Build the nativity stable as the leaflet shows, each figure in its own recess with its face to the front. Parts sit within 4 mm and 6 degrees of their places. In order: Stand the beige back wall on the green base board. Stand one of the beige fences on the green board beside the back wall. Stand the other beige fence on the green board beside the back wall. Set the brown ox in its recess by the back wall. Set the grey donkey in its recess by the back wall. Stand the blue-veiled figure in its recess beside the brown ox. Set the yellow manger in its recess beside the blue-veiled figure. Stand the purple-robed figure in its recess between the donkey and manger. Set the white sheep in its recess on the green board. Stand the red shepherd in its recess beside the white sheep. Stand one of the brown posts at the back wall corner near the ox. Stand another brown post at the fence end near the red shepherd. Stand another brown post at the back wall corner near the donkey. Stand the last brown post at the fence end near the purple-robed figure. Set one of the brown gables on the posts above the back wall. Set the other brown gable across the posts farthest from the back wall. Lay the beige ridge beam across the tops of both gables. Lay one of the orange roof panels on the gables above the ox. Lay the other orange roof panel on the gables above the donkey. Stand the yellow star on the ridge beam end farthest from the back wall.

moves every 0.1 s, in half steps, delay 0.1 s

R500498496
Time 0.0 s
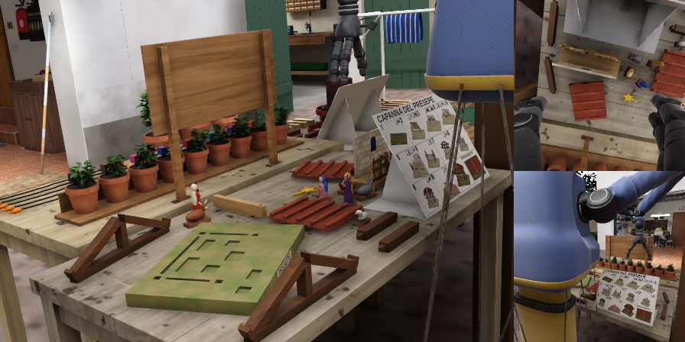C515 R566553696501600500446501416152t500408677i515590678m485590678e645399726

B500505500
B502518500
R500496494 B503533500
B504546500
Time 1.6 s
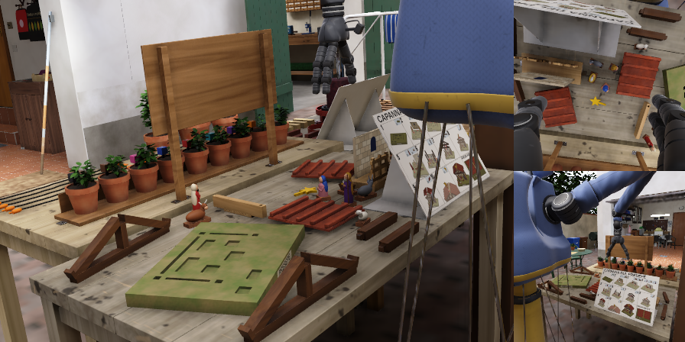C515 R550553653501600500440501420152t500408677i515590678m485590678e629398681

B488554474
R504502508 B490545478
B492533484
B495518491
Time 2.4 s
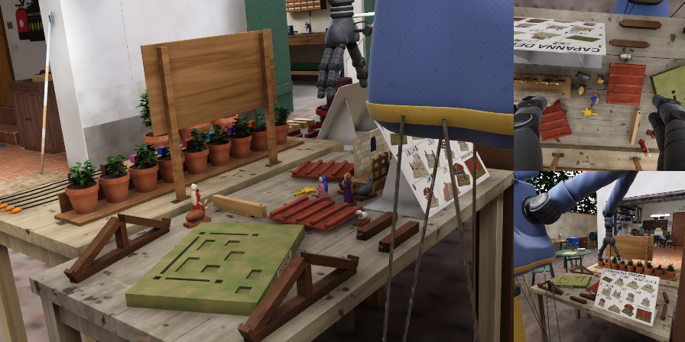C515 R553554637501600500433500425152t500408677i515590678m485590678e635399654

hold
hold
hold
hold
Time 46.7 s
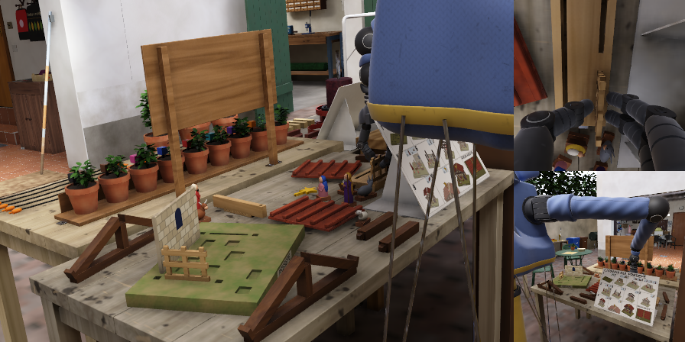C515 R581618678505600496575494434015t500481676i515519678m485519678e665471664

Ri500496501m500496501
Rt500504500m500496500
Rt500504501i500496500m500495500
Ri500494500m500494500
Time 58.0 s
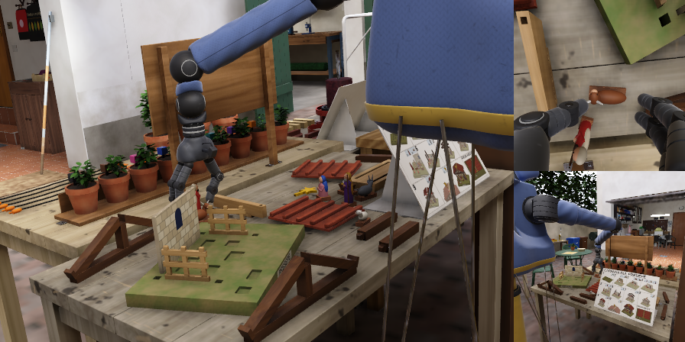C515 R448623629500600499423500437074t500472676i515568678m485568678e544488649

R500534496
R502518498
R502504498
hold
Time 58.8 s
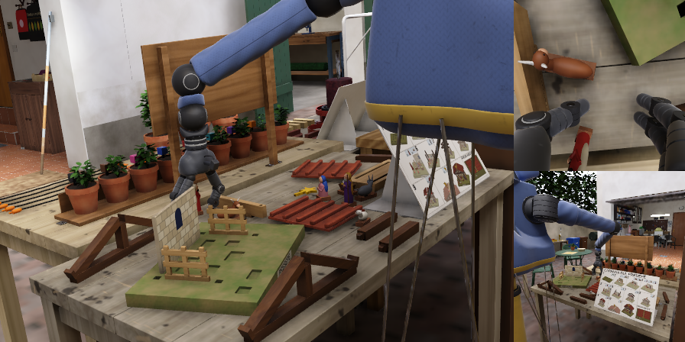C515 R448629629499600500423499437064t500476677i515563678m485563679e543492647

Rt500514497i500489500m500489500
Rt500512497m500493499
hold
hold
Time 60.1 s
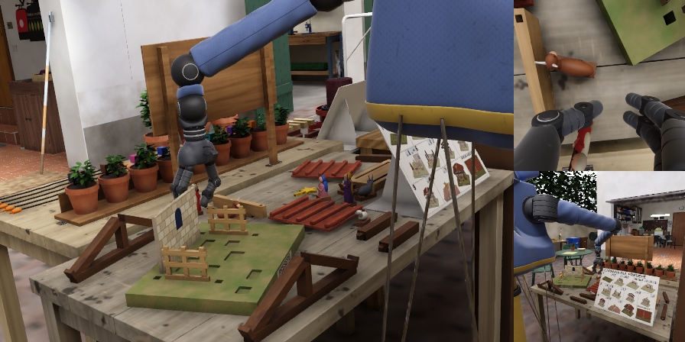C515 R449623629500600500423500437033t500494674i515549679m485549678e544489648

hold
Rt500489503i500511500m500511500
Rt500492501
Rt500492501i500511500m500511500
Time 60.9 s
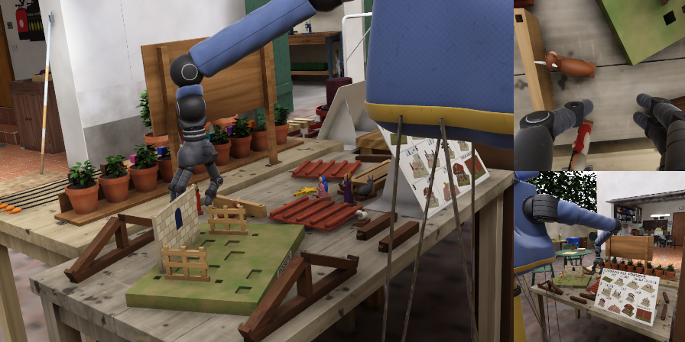C515 R448623629500600500423500437068t500477676i515567678m485567678e544489648

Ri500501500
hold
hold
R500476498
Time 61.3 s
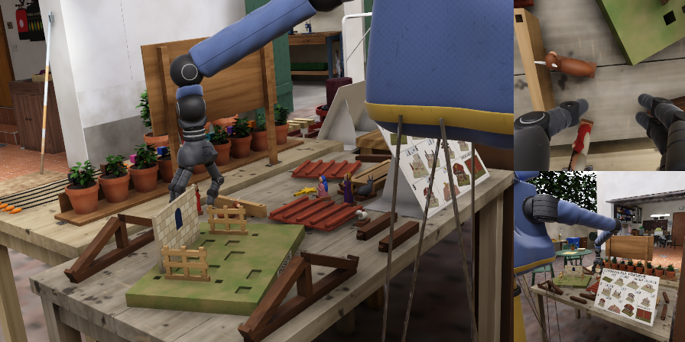C515 R448623629500600500423500437074t500472677i515568678m485569678e544489648

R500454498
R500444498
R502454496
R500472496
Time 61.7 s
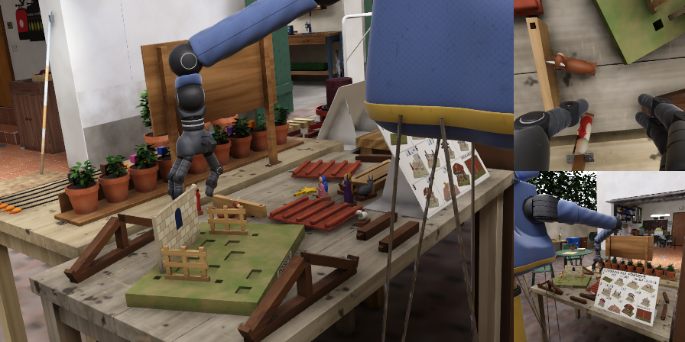C515 R449615629500600500423500436074t500472677i515568678m485569678e545485649

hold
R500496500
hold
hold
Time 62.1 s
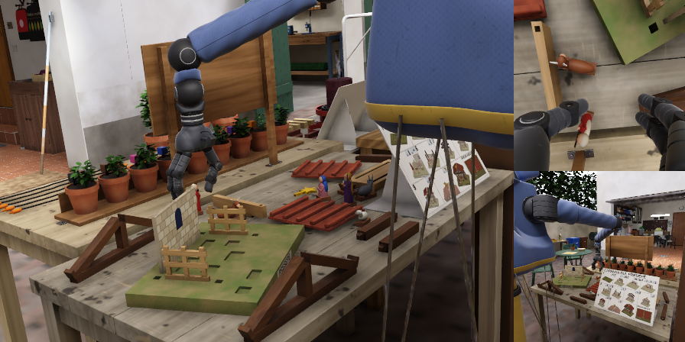C515 R448613629500600500423500437074t500472677i515568678m485569678e545483650

hold
R504496496500492500500t500497500i500491500m500492500e496494498
R508496496500484500500i500488500m500488500
R510496495500474500500i500488500m500488500
R516500493500466500500i500488500m500488500
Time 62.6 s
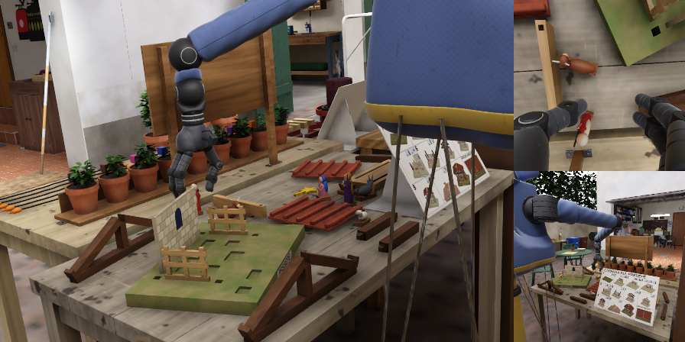C515 R449613629500600500426500432069t500470677i515561678m485562678e545481650

R518498493500460500500i500488500m500488500
R520496493500454500500i500488500m500488500
R520496493500450500500i500488500m500488500
R519498491500450500500i500488500m500488500e500480502
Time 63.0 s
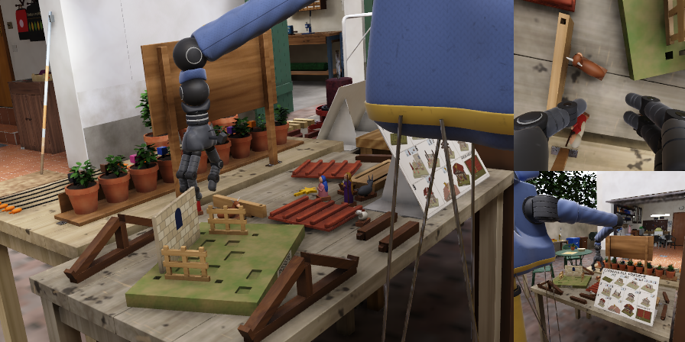C515 R453613628500600499453500412054t500469677i515545678m485546678e548478652

R521498491500452500500i500488500m500488500
R521496491500452500500t500501500i500499500m500499500
R522496495500450500500t500504499i500499499m500498499
R522496493498450498500t500499500i500497500m500496500
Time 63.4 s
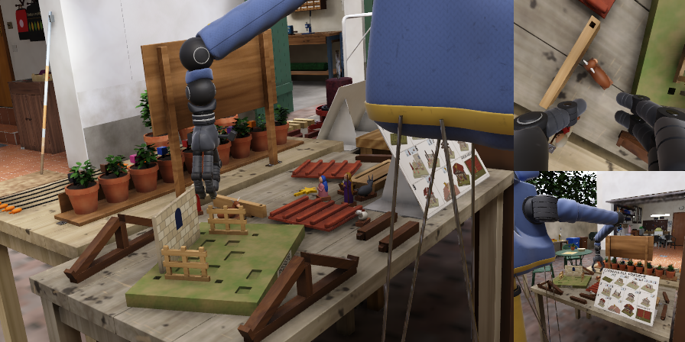C515 R457613627500600499483499402043t500469677i515535678m485535678e548474653

R522498493498452498500
R520496493500452500500i500496500m500495500e496480500
R518496493500454500500t500502500i500499500m500499500
R518496493500458500500t500508498i500495499m500495499
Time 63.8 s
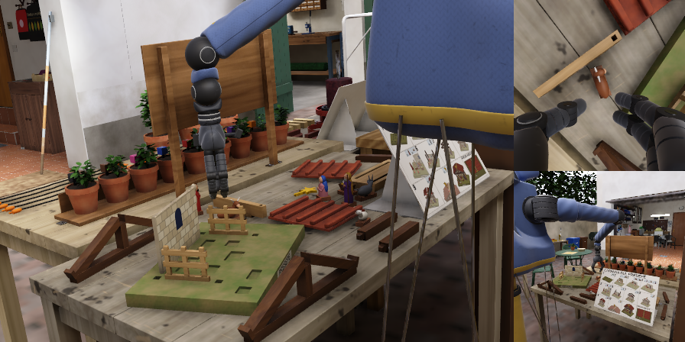C515 R461613626501600499519498402041t500469676i515532678m485532678e549470653

R516498493500464500500t500502500i500499500m500498500
R514498495500470500500t500497500i500499500m500499500
R510498497500478500500t500495501
R508498496500484500500
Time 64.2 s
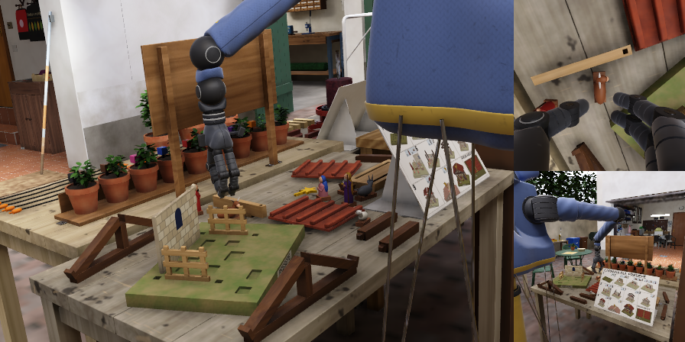C515 R465613625502600499545498411035t500472676i515530678m485529678e549467654

R504496496500490500500
hold
hold
hold
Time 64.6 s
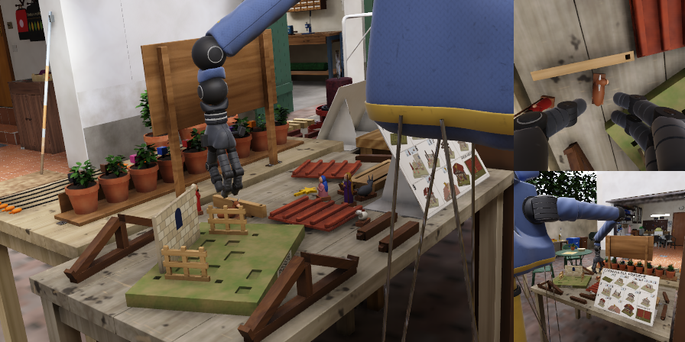C515 R466613625502600499552498415038t500469676i515530678m485529678e550466654

R502522498
R502544500
R504558498e485540491
R500556500
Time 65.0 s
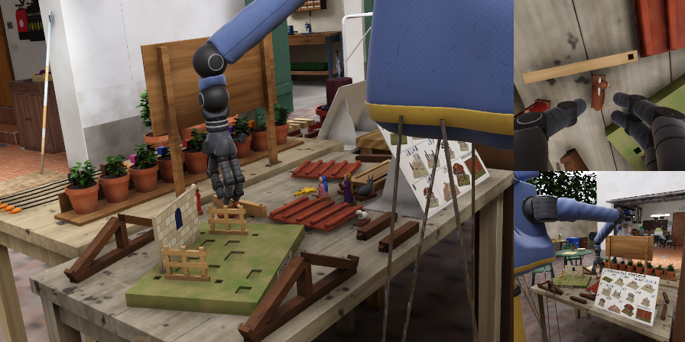C515 R466619625502600498552498415038t500469676i515530678m485529678e549469653

R502550496
R502536498
R500518498
hold
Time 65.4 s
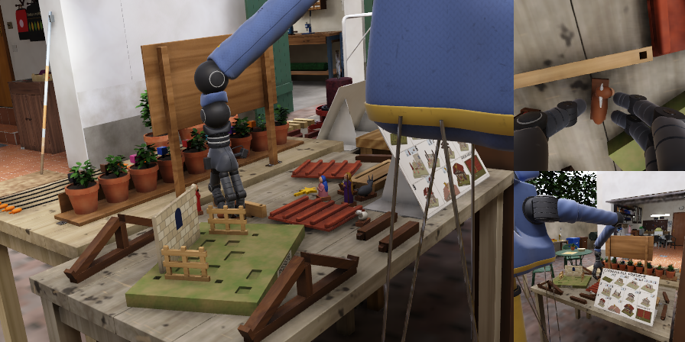C515 R466629625502600498552498415038t500469676i515530678m485529678e547476652

hold
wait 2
Rt500504500i500497500m500496500
Rt500505500i500496500
Rm500495500
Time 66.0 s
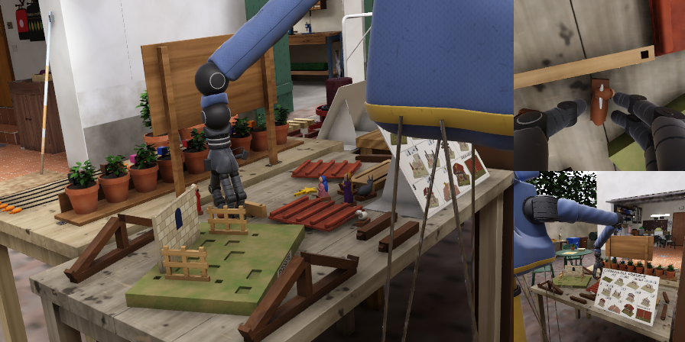C515 R466630625502600499552498415037t500470676i515529678m485529678e547477651

Rt500505500i500496500m500496500
Rt500504500i500496500m500496500
Rt500504500m500496500
Rt500505500i500496500m500496500
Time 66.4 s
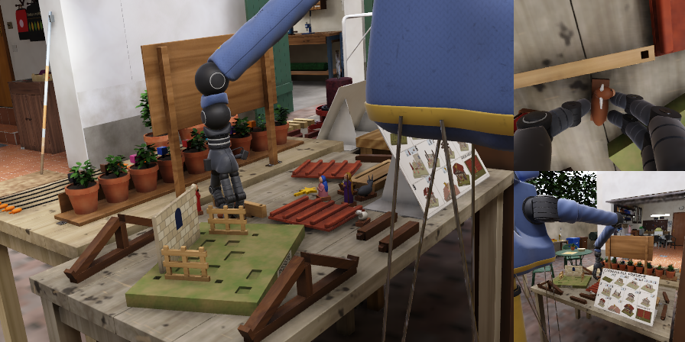C515 R466630625502600499552498415025t500476676i515524678m485523678e547477651

Rt500499500i500496500m500501500
Rt500499500m500501500
Rt500504499i500499500m500497499
Rt500511497i500496499m500492498
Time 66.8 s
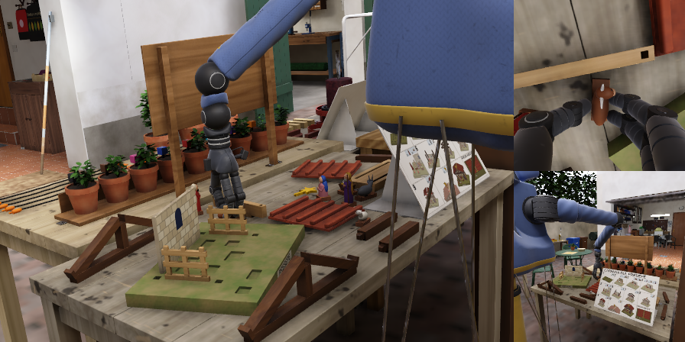C515 R466629625502600499552498415023t500476677i515521678m485523678e547477651

Rt500516494i500492497m500488496
R502496496t500515494i500490496
R502486496m500488496
R500476498
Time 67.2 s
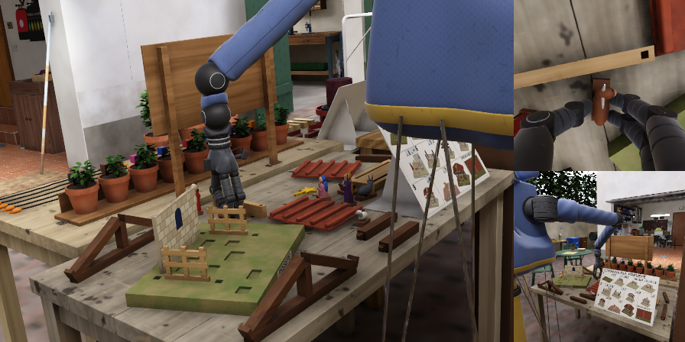C515 R466629625502600499552498415019t500480676i515521678m485521678e547477652

R500466498
R502466496
R500476498
hold
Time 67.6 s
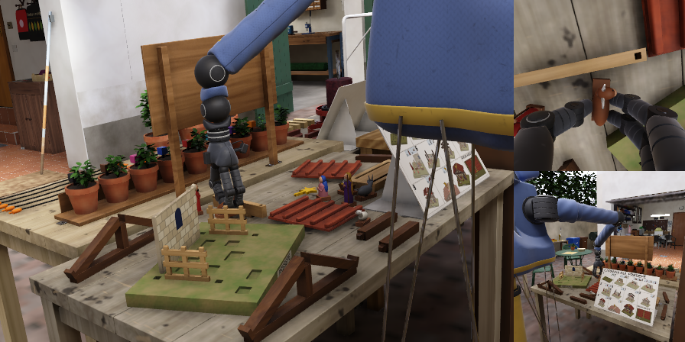C515 R466624625502600499552498415019t500480676i515521677m485521678e548473653

hold
hold
R505474484498498500500
R512448469498496500500e504468506
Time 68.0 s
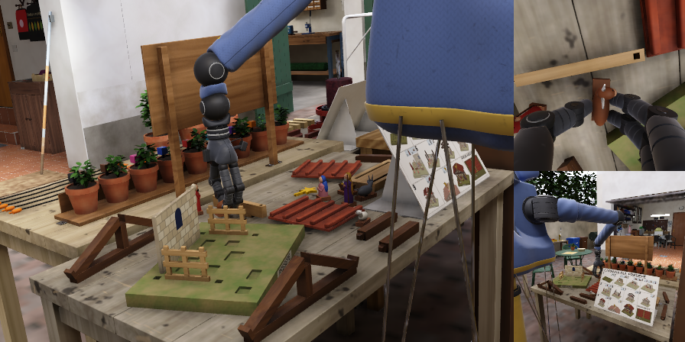C515 R466623625502600498552498415019t500480676i515521677m485521678e549472653

R521426447500490500500
R528418428500484498500
R533416414500478498500
R536420406500472498500e498446496
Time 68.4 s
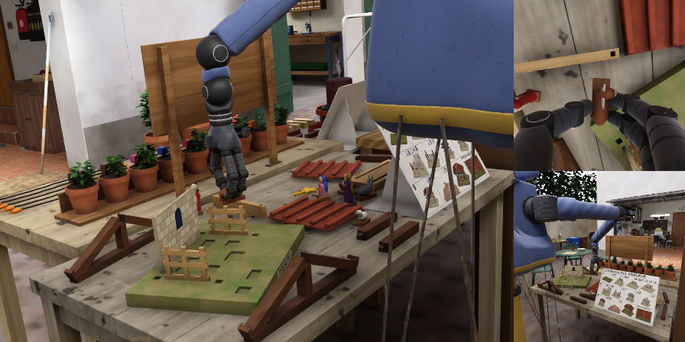C515 R470610615502600498558497418019t500480676i515521677m485521678e550463654

R541440395500466498500e485456489
R545462387500464498500e473472482
R545482381498464498500e465488478
R546500379498464496500e454504471
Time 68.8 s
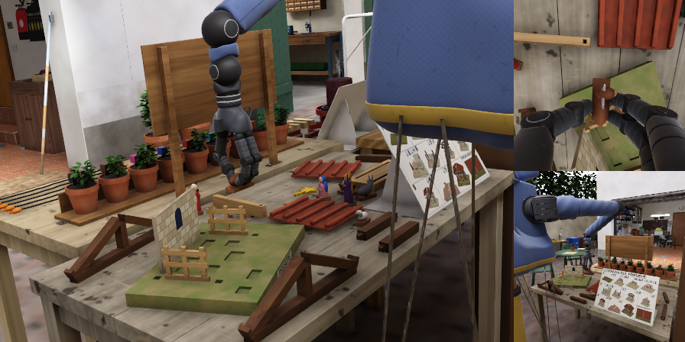C515 R479597592502600499577498436019t500480676i515521677m485521678e545453650

R545518385498464498500e452518471
R543536389498462498500
R540548401498468498500
R536560410500476498500
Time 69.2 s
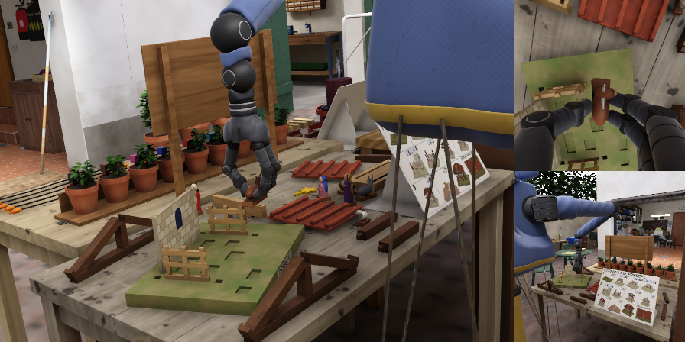C515 R487601571503600499590497456019t500480676i515521677m485521678e537456645

R528558430500486500500
R521552445498490500500
R514542467e485536487
R507534486500498500500
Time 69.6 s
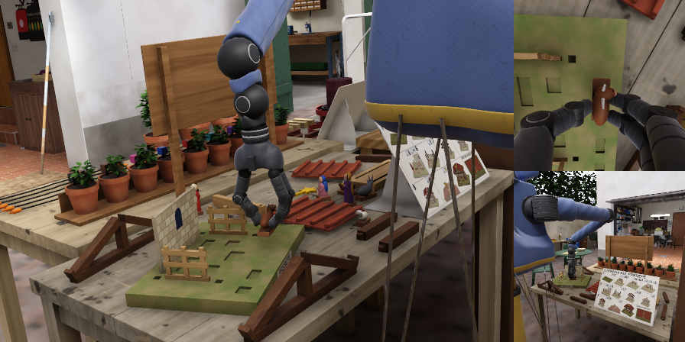C515 R493613556504600499595496468019t500480676i515521677m485521678e528468638

R502518494
R500504496
hold
hold
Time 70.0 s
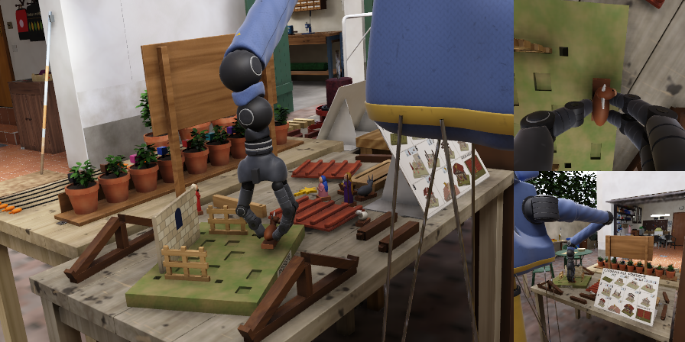C515 R494618554504600499595496469019t500480676i515521677m485521678e526471636

R500500500
R500504502
R500506502
R500506498
R502506498
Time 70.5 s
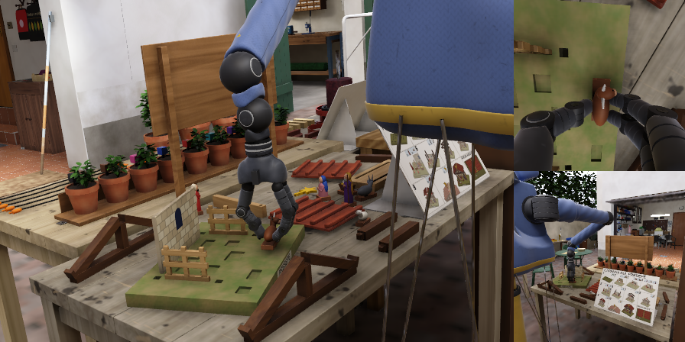C515 R494619555504600499595496469019t500480676i515521677m485521678e526472637

R502506498500498500500
R500506498
R500508498
hold
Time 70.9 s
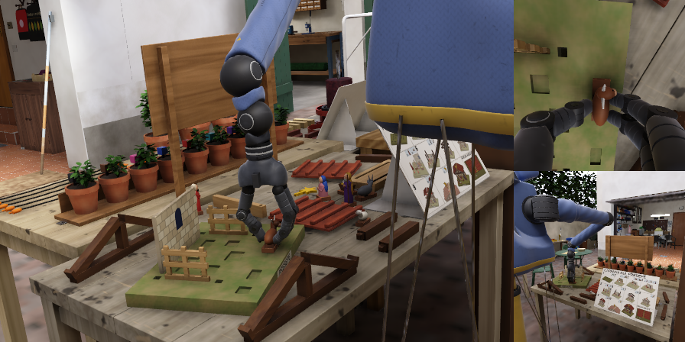C515 R494621555504600499595496470019t500480676i515521677m485521678e526473637

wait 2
Rt500510496i500492497m500491497
Rt500503499i500497499m500497499
Rt500499500i500501500m500501500
Rt500498500i500502500m500502500
Rt500497500i500503500m500503500
Rt500497500i500503500m500503500
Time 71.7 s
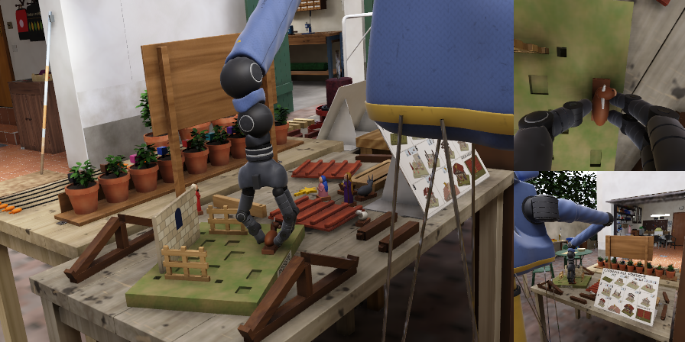C515 R494622555504600499595496470023t500477676i515523678m485523678e526474637

Rt500497500
Rt500497500i500501500
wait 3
Rt500499500i500509501m500508501
Ri500511502m500511502
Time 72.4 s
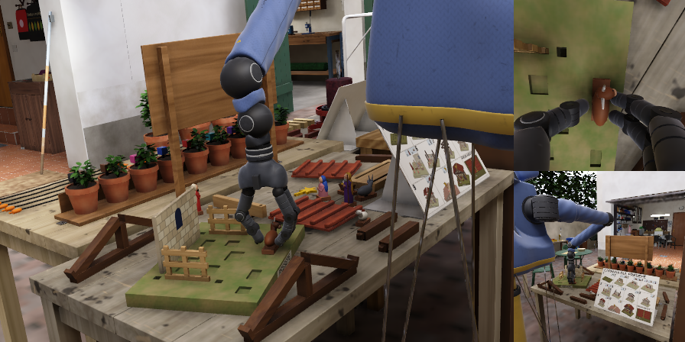C515 R494622555504600499595496470031t500473676i515526678m485526678e526474637

Ri500511502m500511502
Ri500511501m500511501
Ri500511501m500511501
Ri500511501m500511501
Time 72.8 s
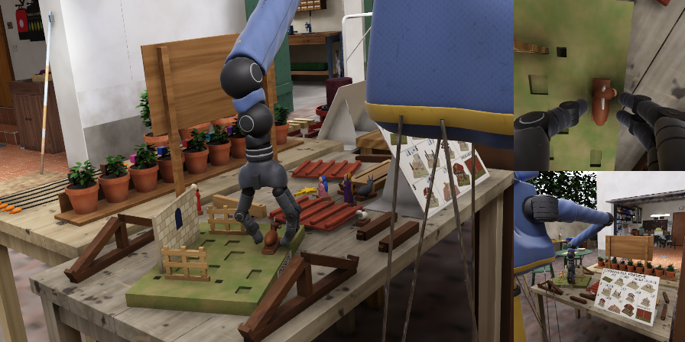C515 R494622555504600499595496470045t500472676i515540680m485540680e526474637

Ri500511500m500511500
Ri500511500m500511500
Ri500511499m500510499
Ri500511499m500510499
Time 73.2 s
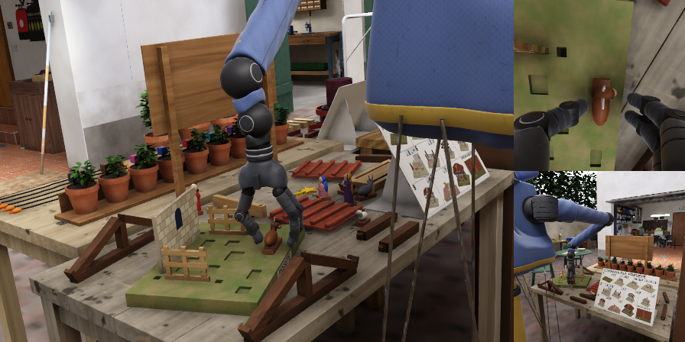C515 R494622555504600499595496470059t500472676i515554680m485553681e526474637

Ri500510499m500509499
Ri500509498m500509498
R500494496i500507498m500508498
R500476496i500504499
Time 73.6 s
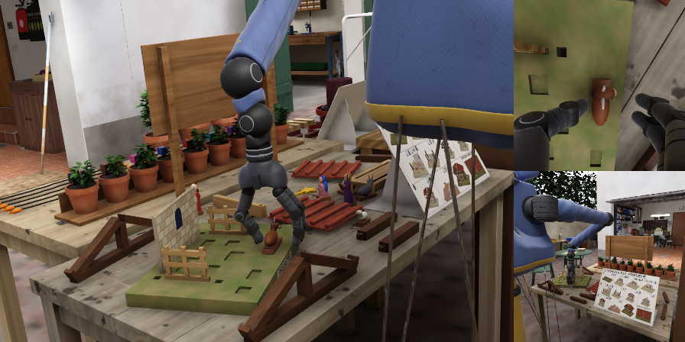C515 R494622555504600499595496470071t500472676i515566678m485566679e526474637

R500454498500504500500
R500432498500514500500
R502422496502528500500
R502432500502542500500
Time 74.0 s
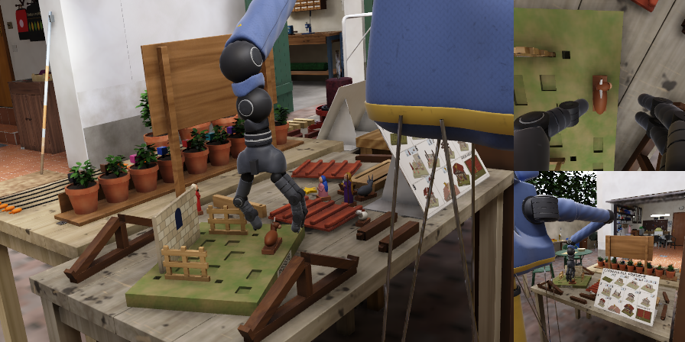C515 R494612555504600498593496463074t500472676i515568678m485568678e528469638

R502450502502552500500
R503468508502558498500
R504480508502558498500e515492511
R504492508502558500500e515498511
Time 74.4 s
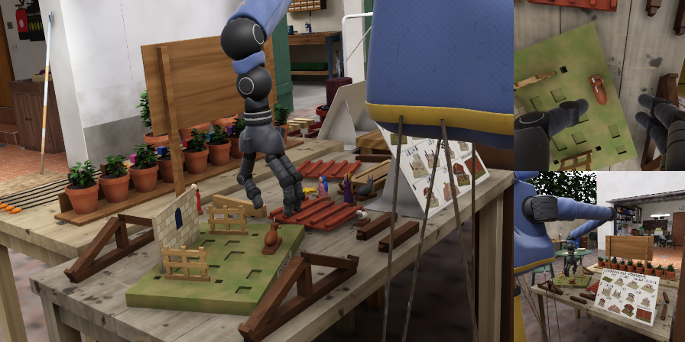C515 R495602556503600499572497431074t500472676i515568678m485568678e531464641

R504494506502558500500
R504496506500558500500
R504496508500558500500e521512517
R507498510502558500500e519512515
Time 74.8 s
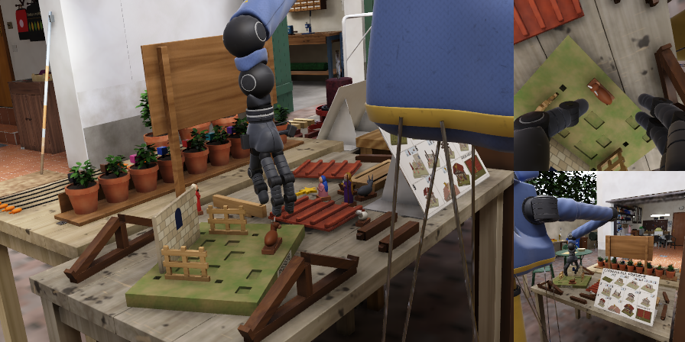C515 R496601558502600498537498407074t500472676i515568678m485568678e535464644

R504498508502556500500e517512515
R504500506502556500500
R502498504500552502500
R502500502500546502500
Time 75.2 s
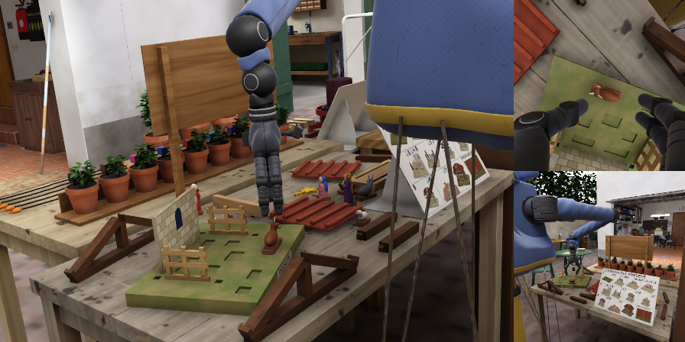C515 R497601560501600499492499400074t500472676i515568678m485568678e539468647

R502502500500538500500e509510509
R502512498500526500500
R500522498500516500500
R500518498
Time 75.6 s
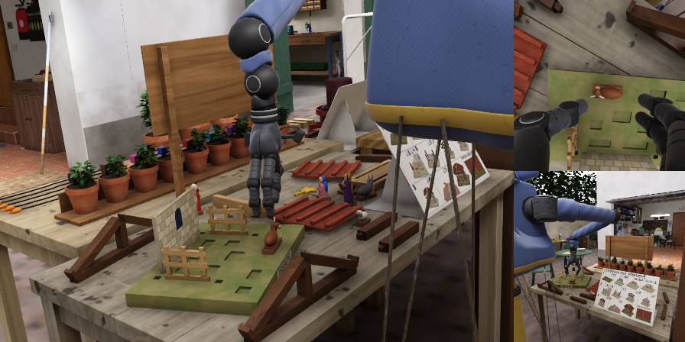C515 R497604561500600499471499404074t500472676i515568678m485568678e540471648

hold
hold
hold
R500520496502500500500
R500546496
